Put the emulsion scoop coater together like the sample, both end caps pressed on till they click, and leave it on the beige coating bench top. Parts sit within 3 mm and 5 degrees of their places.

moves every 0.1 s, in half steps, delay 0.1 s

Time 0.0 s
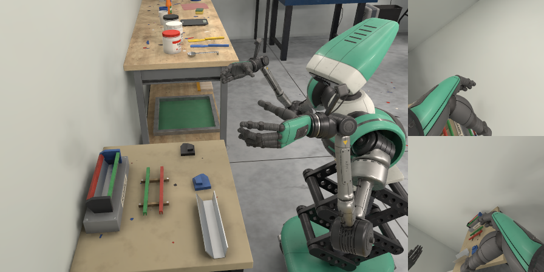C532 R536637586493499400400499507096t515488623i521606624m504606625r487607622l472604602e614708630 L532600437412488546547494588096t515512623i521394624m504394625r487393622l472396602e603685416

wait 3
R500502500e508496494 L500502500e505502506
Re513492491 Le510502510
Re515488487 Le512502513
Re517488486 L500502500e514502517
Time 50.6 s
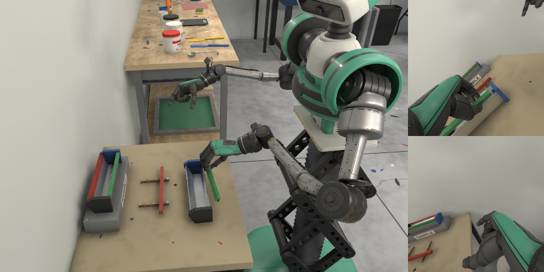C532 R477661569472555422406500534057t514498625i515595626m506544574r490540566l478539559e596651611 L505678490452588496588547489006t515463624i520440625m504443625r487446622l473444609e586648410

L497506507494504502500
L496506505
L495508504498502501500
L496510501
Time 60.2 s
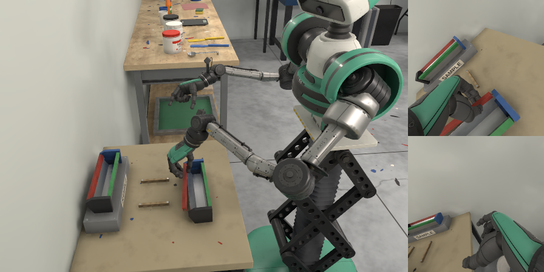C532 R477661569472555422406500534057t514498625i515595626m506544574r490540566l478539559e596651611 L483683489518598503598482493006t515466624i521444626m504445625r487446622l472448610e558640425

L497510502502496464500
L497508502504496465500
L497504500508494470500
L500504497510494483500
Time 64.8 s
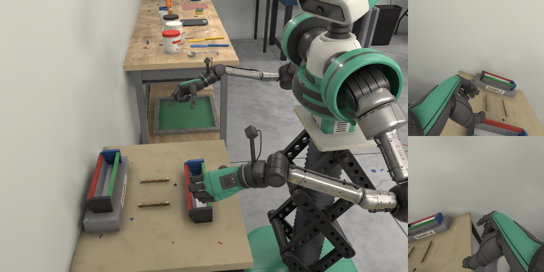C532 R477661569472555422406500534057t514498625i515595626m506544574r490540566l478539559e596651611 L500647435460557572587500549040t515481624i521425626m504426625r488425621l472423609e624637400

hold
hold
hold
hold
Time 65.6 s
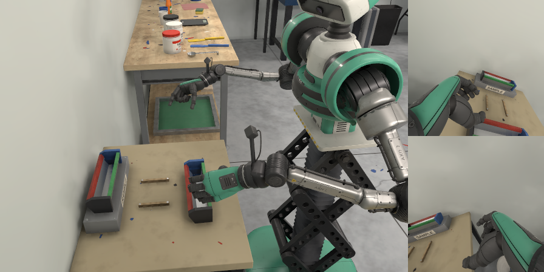C532 R477661569472555422406500534057t514498625i515595626m506544574r490540566l478539559e596651611 L500647435460557572587500549040t515481624i521425626m504426625r488425621l472423609e623637400

done
